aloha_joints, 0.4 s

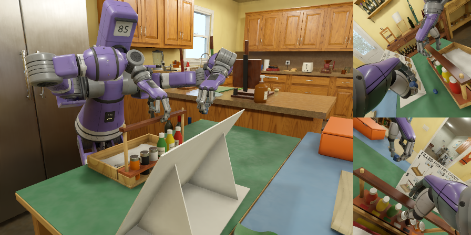R joints 141 25 -88 112 74 -80 72, 497 34 204, 0 0 -100, 95 31 0, 38, tips 15 20 124, 24 73 125, 7 73 125, -10 40 65. L joints 128 53 -74 83 117 -76 -35, 568 195 229, 1 -10 -99, -39 92 -10, 13, tips 15 -33 124, 24 -61 125, 6 -62 125, -11 -43 56. Torso joints 323. Base. Camera 1218 -372 424, -80 54 -26, 56 83 1
[2.238, 0.931, -1.285, 1.446, 2.036, -1.332, -0.610, 0.13, 0.015, -0.033, 0.124, 0.024, -0.061, 0.125, 0.006, -0.062, 0.125, -0.011, -0.043, 0.056, 2.460, 0.441, -1.531, 1.962, 1.283, -1.401, 1.255, 0.40, 0.015, 0.020, 0.124, 0.024, 0.073, 0.125, 0.007, 0.073, 0.125, -0.010, 0.040, 0.065, 0.323, 0.000, 0.000, 0.000]

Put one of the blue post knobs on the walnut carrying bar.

[2.239, 0.931, -1.285, 1.447, 2.036, -1.332, -0.609, 0.00, 0.018, -0.056, 0.115, 0.023, -0.051, 0.122, 0.006, -0.050, 0.119, -0.011, -0.043, 0.056, 2.485, 0.440, -1.502, 1.943, 1.322, -1.423, 1.231, 0.40, 0.015, 0.019, 0.125, 0.024, 0.073, 0.125, 0.007, 0.074, 0.125, -0.010, 0.040, 0.066, 0.323, 0.000, 0.000, 0.000]
